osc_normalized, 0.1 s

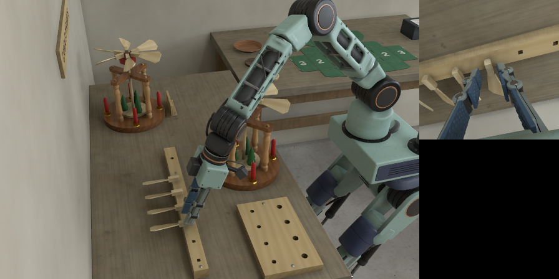R 650 172 73, 36 -2 -93, 5 100 -1, 30. Base. Camera 823 1000 900, -22 -79 -58, -96 27 -1

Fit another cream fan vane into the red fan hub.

[0.012, 0.000, -0.037, 0.000, 0.000, 0.000, 0.56, 0.000, 0.000, 0.000]
